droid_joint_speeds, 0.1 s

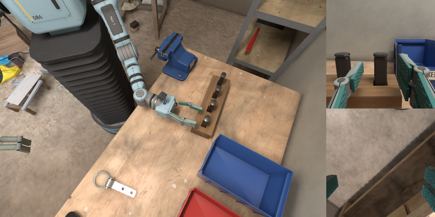R joints 69 0 46 0 -115 0, 552 -212 106, 0 0 -100, 0 100 0, 120. L joints 28 9 64 -87 -48 -89, 583 459 98, 62 78 9, 79 -62 0, 54. Torso joints 351. Camera 793 313 662, -43 6 -90, 23 97 -5

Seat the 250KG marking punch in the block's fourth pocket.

[-0.01, 0.01, 0.02, 0.01, -0.01, -0.01, 0.00, -0.15, -0.16, 0.71, 0.34, -0.13, -0.74, 0.55, 0.000]
